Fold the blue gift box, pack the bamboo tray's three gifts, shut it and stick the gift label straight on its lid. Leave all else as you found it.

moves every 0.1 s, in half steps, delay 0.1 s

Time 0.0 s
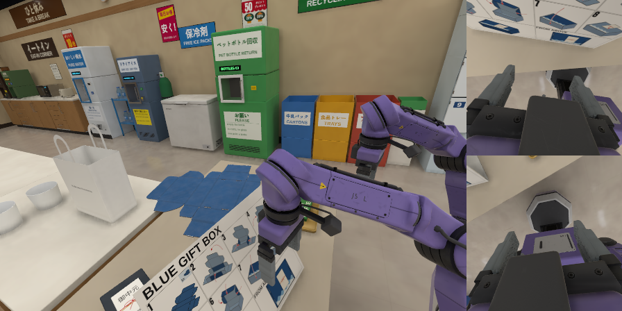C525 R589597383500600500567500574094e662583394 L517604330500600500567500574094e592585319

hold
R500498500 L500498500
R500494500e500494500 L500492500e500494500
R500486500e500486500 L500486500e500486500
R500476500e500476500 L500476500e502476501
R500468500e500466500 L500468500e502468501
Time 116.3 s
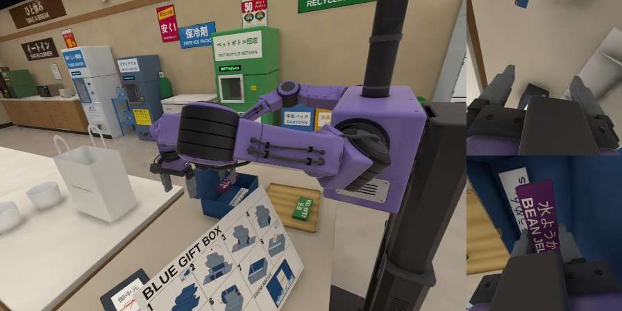C525 R483631460501600500411501545045e556544485 L447602400500600500589500455094e488528329

hold
R491518504502500507500
R483540508506500510500
R478566511507500512500
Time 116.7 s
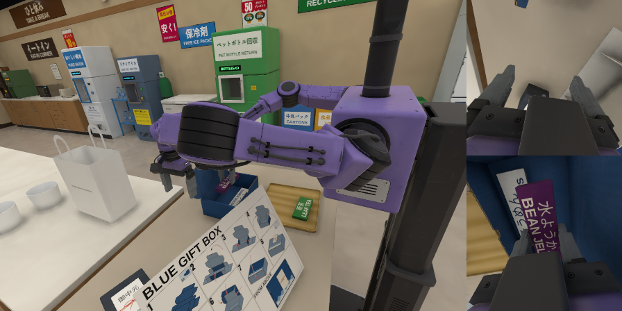C525 R482632460499600501411499545045e556544485 L447602400500600500589500455094e488528329

R478584511507500512500
R483592508
R491592504502500507500
R498578501e494556486
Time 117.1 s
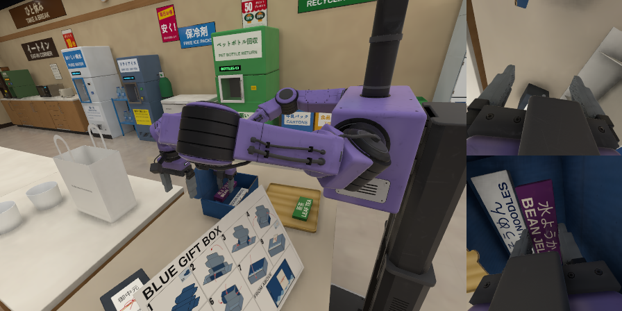C525 R479646462494600504411493545045e554551482 L447602400500600500589500455094e488528329

R500560500
R502536501
R501518498
R500506500
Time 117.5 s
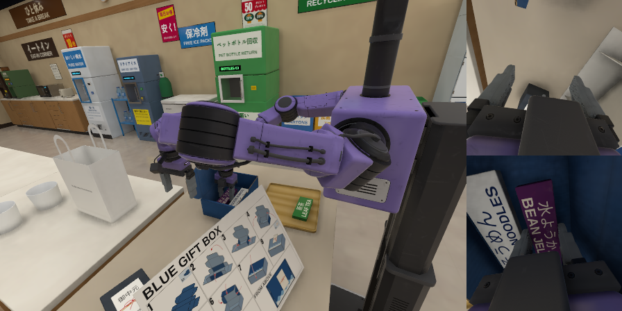C525 R479655462492600504411491545045e554558480 L447602400500600500589500455094e488527329

hold
hold
hold
R500504500500500500506
hold
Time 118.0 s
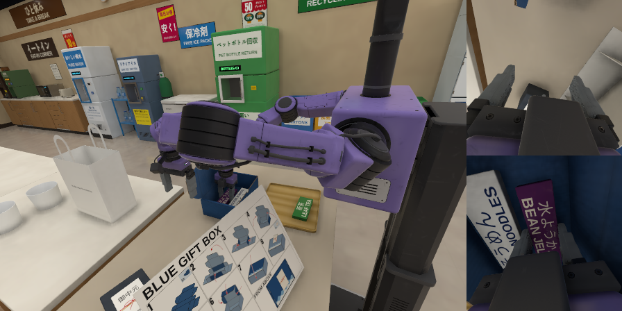C525 R479655462492600504411491545045e553559479 L448601400500600500589500455094e488527329

R500502500 L500500500
hold
R502484501
R502458499
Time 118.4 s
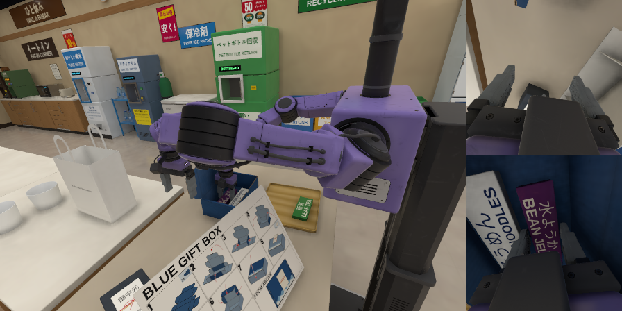C525 R479655461492600504411491545051e553559479 L447602400500600500589500455094e488527329

R509422496497500495500
R522386489494500490500e513424528
R550374478494500486500e526410540
R588382466496500486500e539396548
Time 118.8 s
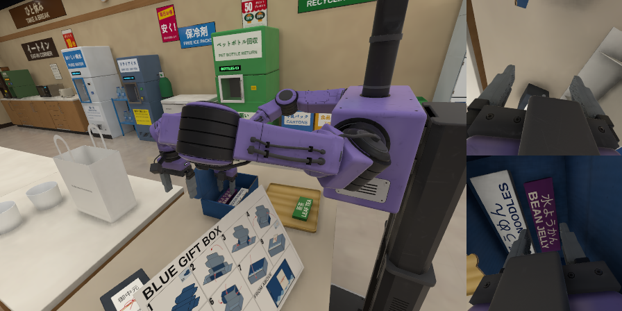C525 R481643461495600502411494545051e554552482 L447602400500600500589500455094e488527329

R626408456499500487500e549392549
R658438448505500491500e554396544
R675464447507502491500e554404531
R681480445508502492500e548414520
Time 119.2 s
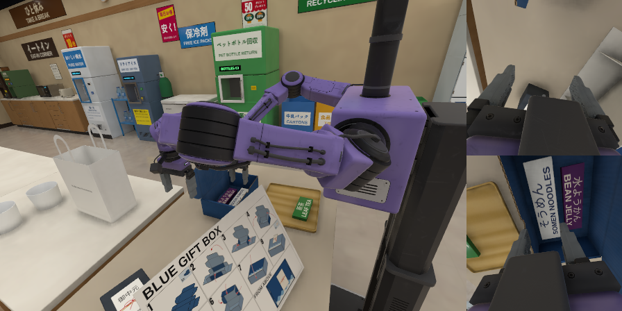C525 R500629454500600503411499545051e561535490 L447602400500600500589500455094e488528329

R685492446508504492500e542422505
R687502448508504492500e531432492
R685520454511504491500e516446480
R680542459511504491500e494466463
